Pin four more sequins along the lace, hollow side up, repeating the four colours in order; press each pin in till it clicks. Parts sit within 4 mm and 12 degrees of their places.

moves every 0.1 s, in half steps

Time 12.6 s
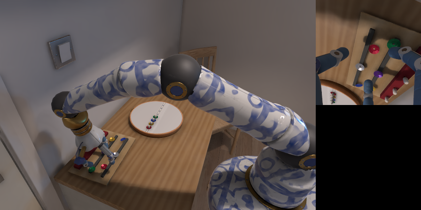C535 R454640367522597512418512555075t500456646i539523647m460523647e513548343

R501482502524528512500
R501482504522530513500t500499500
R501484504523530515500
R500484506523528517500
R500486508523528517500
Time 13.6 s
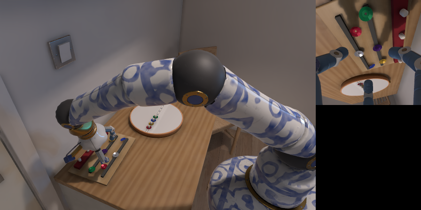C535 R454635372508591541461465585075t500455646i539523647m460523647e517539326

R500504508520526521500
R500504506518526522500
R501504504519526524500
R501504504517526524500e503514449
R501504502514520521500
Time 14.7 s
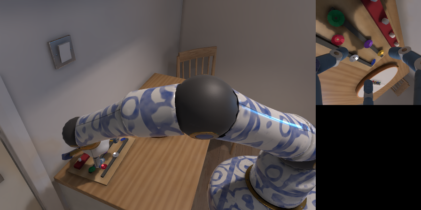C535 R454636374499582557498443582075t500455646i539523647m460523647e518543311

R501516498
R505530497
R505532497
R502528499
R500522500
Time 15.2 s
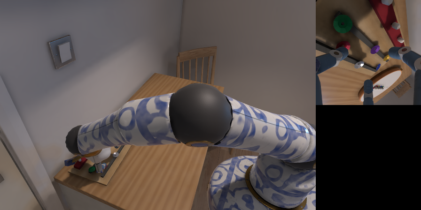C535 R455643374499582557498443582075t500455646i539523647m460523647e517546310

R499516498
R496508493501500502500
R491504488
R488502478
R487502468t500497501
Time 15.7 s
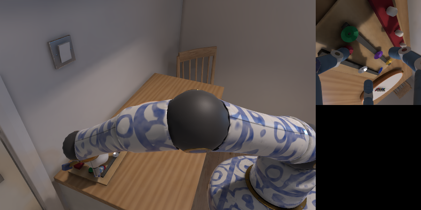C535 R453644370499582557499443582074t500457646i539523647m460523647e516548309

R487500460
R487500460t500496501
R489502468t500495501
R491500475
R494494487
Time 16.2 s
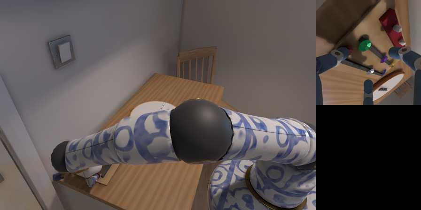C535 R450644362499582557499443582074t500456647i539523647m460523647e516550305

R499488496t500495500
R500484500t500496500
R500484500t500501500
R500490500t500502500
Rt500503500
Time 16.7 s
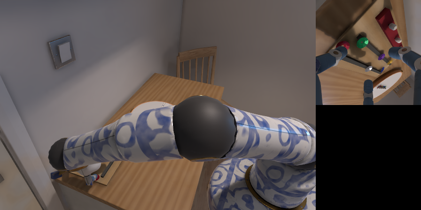C535 R450641362499582557499443582076t500454647i539523647m460523647e517549305

hold
hold
R499498498495494495500t500503498i497498498m503499498
R501498496487488491500t500508493i493496492m507496492
R500498494480482489500t500511489i490494487m510494487
R500498492476478488500t500512488i490494488m510494488
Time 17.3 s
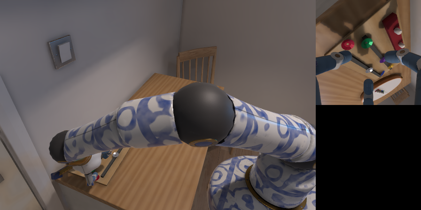C535 R450641360499587549487452586055t500464639i530518637m469518637e517546309

R499500490472474487500t500510492i491494493m509494493
R501500487472474487500t500507496i491494497m510494497
R501500487472472489500i495497499
R501504487473472491500t500503499i495498499
R499506490471472491500t500505500m502499500
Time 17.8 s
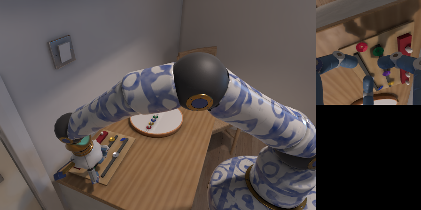C535 R450642356499597526460476589033t500473633i521512633m480511632e518539323

R500506492471472493500t500495501i497499499m502499499
R500506494472472495500t500500499i494497498m505498498
R501508496472472497500t500501499i500499500m501500500
R500508500477476498500t500506498i498498499m502499499
R501506502481482499500t500503500i502501501m497501501
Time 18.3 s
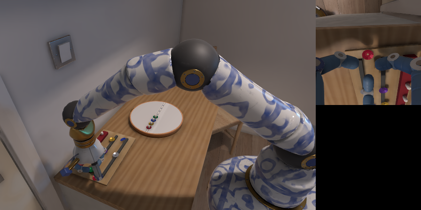C535 R450644355500600503439497579027t500476632i518510631m483510632e518538337

R500502500489490499500t500502501i502501501
R500500500t500501501
hold
hold
R501516502
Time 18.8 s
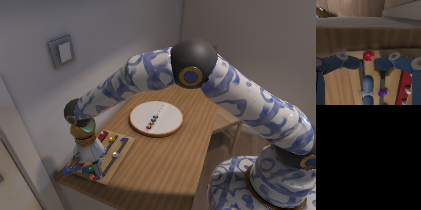C535 R450645355500600500437500578029t500477633i519511632m481511632e517539340

R501532502
R501542502
R501540502
R501530502
R501520502
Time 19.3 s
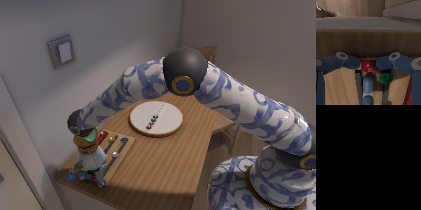C535 R450654355500600500437500578029t500477633i519511632m481511632e515544341

R500510500
hold
hold
Rt500501501i500500501m501500501
Rt500505500i496498500m504498500
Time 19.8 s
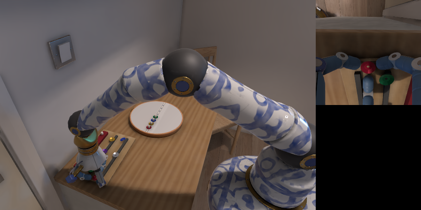C535 R450654355500600500437500578029t500478633i519511632m481511632e514544341

hold
Rt500505500m504498500
Rt500503500i496498500m504498500
Rt500503501i496498501
Rt500503500m504498500
Rt500499499i499499499m501499499
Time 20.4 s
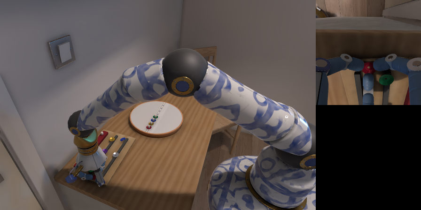C535 R450654355500600500437500578018t500484633i515509633m485509633e514544341

Rt500501498i497498497m504498497
Ri496498497
hold
Ri497499499
hold
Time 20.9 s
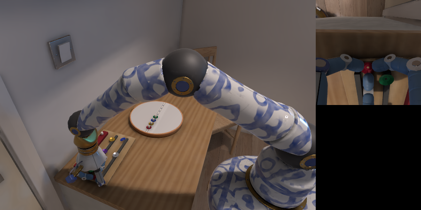C535 R450654355500600500437500578016t500484631i514507631m486508631e514544341

hold
R502492501
R502480501
R506464509502500508500m502498499
R513450519502500516500
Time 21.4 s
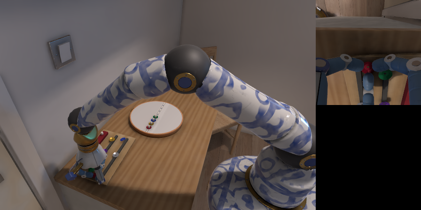C535 R450651356498600501437498578017t500483631i514508631m486508631e516541341

R525438539504500524500
R536434557507500527500t500502499
R545442569510500530500
R552456579512500530500
R556472586516502527500
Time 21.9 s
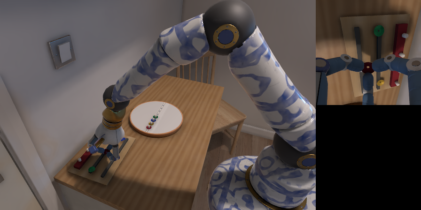C535 R459636371473596508440477577016t500484631i514508631m486508631e534522346

R557484588517502526500
R557494590521502525500
R557498590523502523500
R555500589518502512500
R556500591512504499500
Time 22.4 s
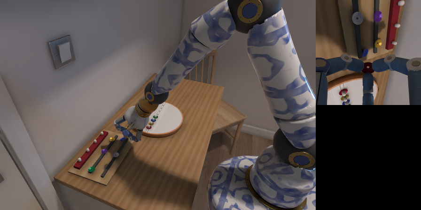C535 R474633395455586524448453571016t500484631i514508631m486508632e547515357

R554500591504504484500
R550498592497504472500
R550500594489502468500
R553502596487502468500
R552504594484502471500
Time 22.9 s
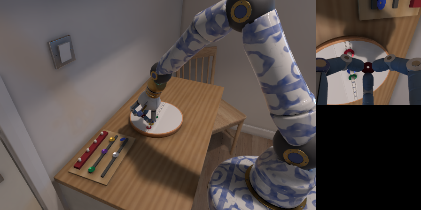C535 R488634420475594521441468574016t500484631i514508631m486508632e549519367

R552508592482502472500
R548516586481500474500
R542522580479500477500
R533526560481500482500
R521524538486500487500
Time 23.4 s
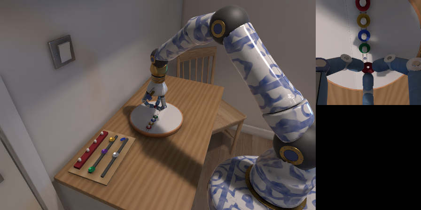C535 R501638441497600503437495578016t500484631i514508631m486508632e546532385

R509512516494500491500
hold
R500500500
hold
R500502500m503497498
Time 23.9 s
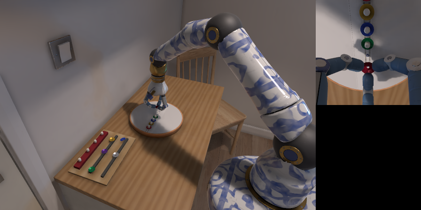C535 R502640443500600500437500578016t500484631i514508631m486508632e545536387

R500516500
R502532499
R504542499
R502540499
R500530500
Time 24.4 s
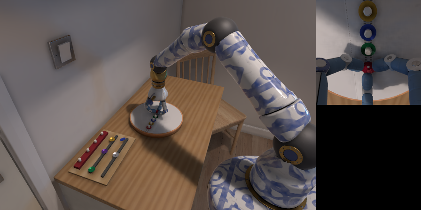C535 R503648443500600500437500578016t500484632i514508631m485506631e543539389

R500518500
hold
hold
R500502500
Ri498499499m504500498
Ri499499500m503500499
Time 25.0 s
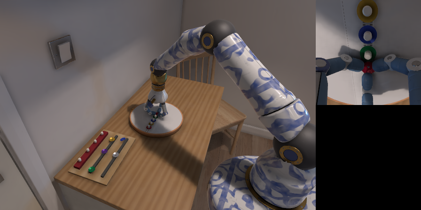C535 R503650443500600501437500578016t500484631i514508631m485506631e543540390

Rt500501500m501500500
Rt500499500i500501500m499500500
Rt500498500i501501500m498500500
Rt500497500i502501500m498501500
Rt500497500i503501500m497501500
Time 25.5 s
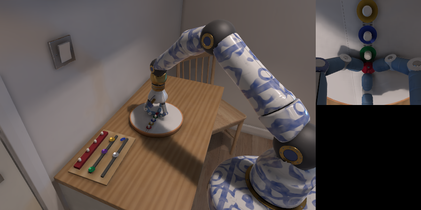C535 R503650443500600501437500578019t500482631i515508631m484507631e543541390

Ri502501500m498501500
Rm499501500
R500496500t500499501i501501501m499502501
R500488500
R500478500501500502500i501501501
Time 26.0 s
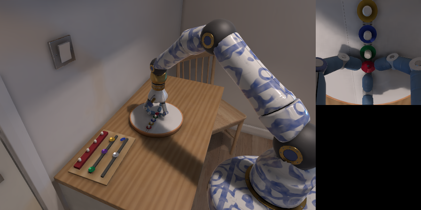C535 R503649443500600501437500578024t500479632i517510632m482509632e543540389

R497468497505498505500
R490460492511494509500m500501500
R476456482519490516500i501501500
R464454473524488518500
R453460465525486522500
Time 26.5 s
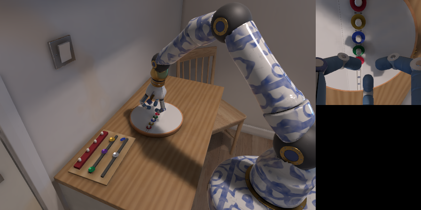C535 R496638439487598515433480571026t500479632i518511632m482510632e547529382

R446468461525486522500
R441478458525486524500
R439484457523486525500
R437492459522486527500
R437496459521488525500
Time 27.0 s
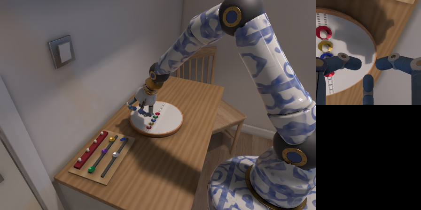C535 R480634428463587532432451555026t500479632i518511632m482510632e547522371

R435498458515488517500
R434500456504486507500
R435502460493486496500
R434502462487486483500
R431504461483486476500
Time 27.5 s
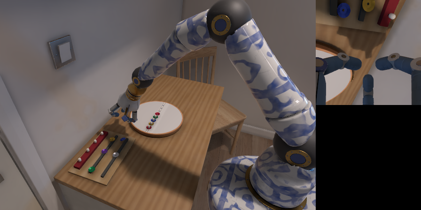C535 R462634417462589525425454547026t500479632i518511632m482510632e539525367

R431508461483486476500
R434514462483486476500
R436520461484486473500
R446526469486486473500
R456528477486486473500
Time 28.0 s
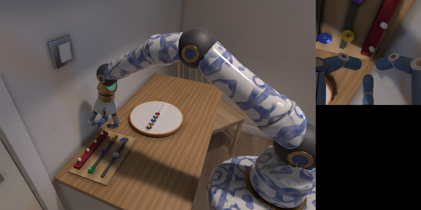C535 R446639407483598508411481542026t500479632i518511632m482510632e525541369

R471526485490488478500
R483522492491492484500
R495510497495496491500
hold
R500500500
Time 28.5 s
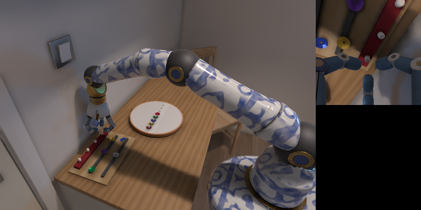C535 R444643405494600503408493538026t500479632i518511632m482510632e518555371

hold
R500502500t500503500i498499500m502499500
R500514500t500501500i499499500m501500500
R500528500t500503499i496497498m504498498
R500532500t500502500i498498500m502499500
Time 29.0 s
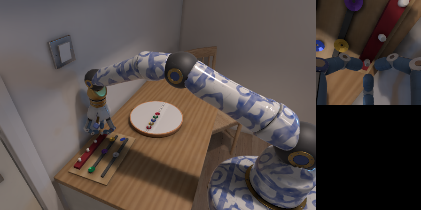C535 R444647405494600503408493538021t500482632i516509631m484509631e517557371

R500526500t500501499i498499499m502499499
R500516500t500501500i500500501m500500501
Ri499500500m501499500
Rt500502499i496498498m504498498
Rt500500501i499500500m501500500
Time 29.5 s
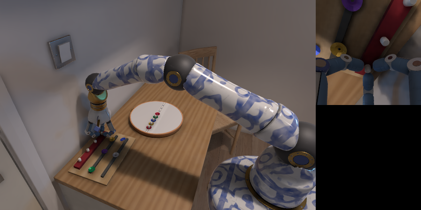C535 R444650405493600503408493538016t500484631i513508631m487508631e517559371

Rt500501501i500500501m501500501
Rt500503501i498499502m502499502
Rt500504500i497498501m503498501
Rt500505500i496498500m504497500
Rt500504500i496497500m504497500
Rt500502500i496497500m504497500
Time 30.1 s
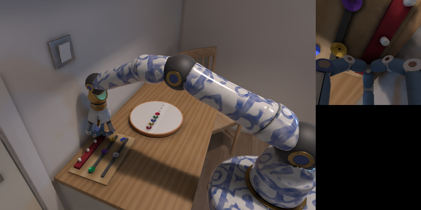C535 R444650405493600503408493538008t500488633i510506633m490506633e517558371

Rt500500499i499499499m501500499
Rt500503497i496498496m504498496
Rt500507495i492496493m508495493
Rt500508495i490495492m510494492
hold
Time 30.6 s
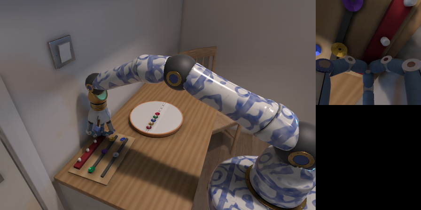C535 R444650405493600503408493538005t500489632i509505631m491505631e517558371

Ri491495494
hold
hold
R500488500
R501478502
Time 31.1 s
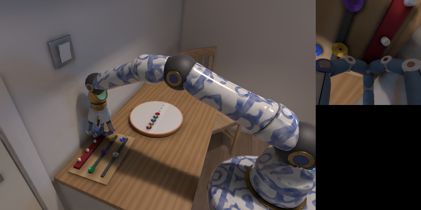C535 R443649405493600503408493538005t500489632i509505631m492505631e517558371

R505470503502504506500
R509468504506506513500
R522460511510510522500
R536458519513512525500
R551460528514514527500
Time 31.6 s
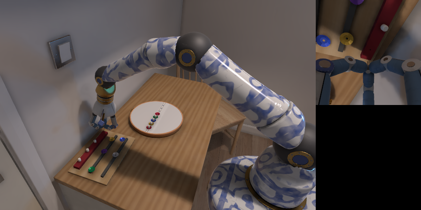C535 R447640408480597510412477543005t500489632i509505631m492505631e525541369

R561466533514514527500
R569476539516514527500
R571484541517514524500
R569492539517514524500i491496494m508494493
R569496539516514521500
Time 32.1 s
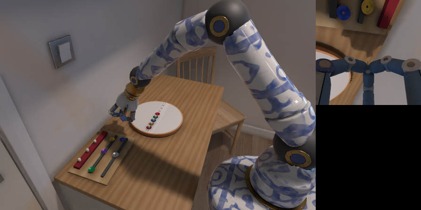C535 R464634418459587528427451548005t500489632i509505631m492505631e540525368

R569498541509514512500
R567498542502514499500
R566500544491514488500
R564502545482514478500
R564504545478512473500
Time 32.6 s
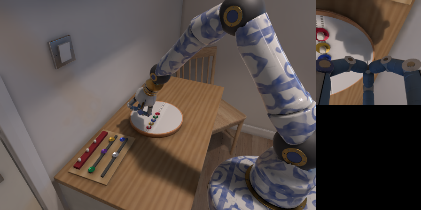C535 R482634430466589531433454558005t500489632i509505631m492505631e548522372

R563508543476512473500
R563514543474514474500
R560522544475514476500
R549528536475514478500
R539530529475514478500
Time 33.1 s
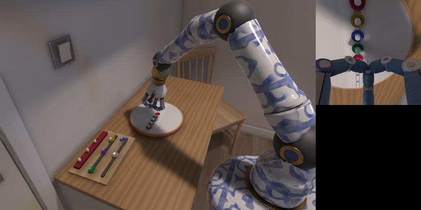C535 R499638440489599512433484573005t500489632i509505631m492505631e548529382

R526528520478510481500t500507495m508493494
R513524511484508488500
R505516505492504494500
R502510501
R500506500
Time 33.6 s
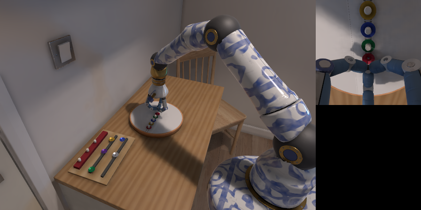C535 R503644443500600500437500578005t500489632i509505631m491505632e544537388

hold
hold
R500500500
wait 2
R498504501
R498508501
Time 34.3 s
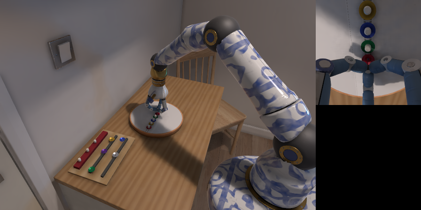C535 R503645443500600500437500578005t500489632i509505631m491505632e544538389

R498508501
R500508500
R500508500
R502508499
R502508499
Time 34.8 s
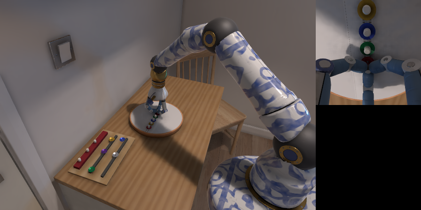C535 R503647443500600500437500578005t500489632i509505631m491505632e544539389

R500512500
R500510500
hold
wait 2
Rt500504498i496498498m504497497
Rt500500501i499500500m501500500
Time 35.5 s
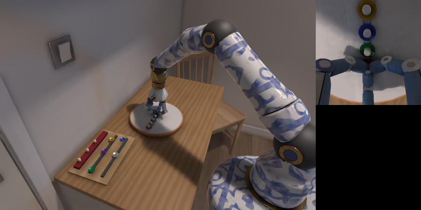C535 R503648443500600500437500578005t500489632i509505631m491505632e543540390

Rt500499500i501500500m499500500
Rt500498500i501501500m499500500
Rt500498500i502501500m498501500
Rt500498500m498501500
Ri502501500
Rm498501500
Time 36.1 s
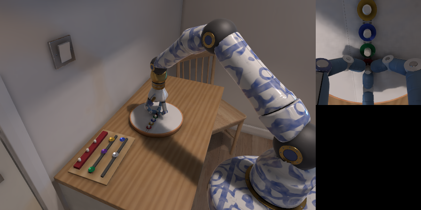C535 R503649443500600500437500578011t500486632i511507632m489506632e543540390

R500494500t500499500
R499484498m499501500
R501476498i501501501
R502476499m499501501
R502482499
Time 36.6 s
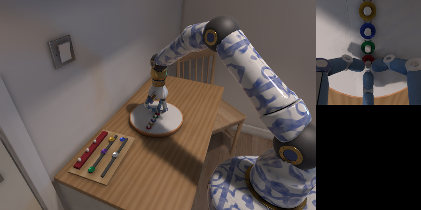C535 R503645443500600500437499578014t500485632i513507632m487507632e544538388

hold
hold
hold
Rt500502500i498499500m503499500
Rt500505500i496497500m505498500
hold
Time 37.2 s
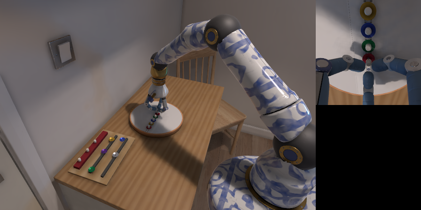C535 R503643443500600500437500578011t500487632i512507633m488507633e545537388

Rt500504501i496497500m505497500
Rt500504501i496498500m504497500
Rt500504500i496498500m504497500
Rt500505500i496498500m504497500
R500506500t500503498i496498498m504498497
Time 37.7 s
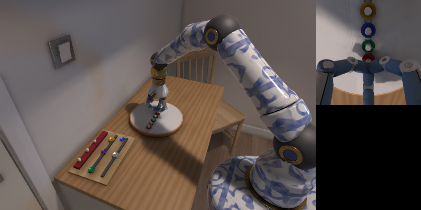C535 R503643443500600500437500578000t500492634i507504633m493504634e545537388

R500512500t500503498i496498497m504497497
R500516500t500504497i496497497m505497496
R500518500
R500520500t500510493i487493490m513492489
R500522500t500516487i480488481m521487480
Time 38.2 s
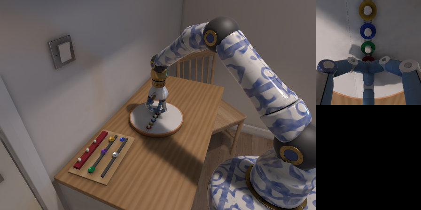C535 R503646443500600500437499578000t500493633i506504633m494504633e544539389

R500518500t500520484i476486475m524485474
Rt500518485
Ri477487477m523486476
hold
R499510498t500517486m523486477
R499502498t500510491i485492485m515491485
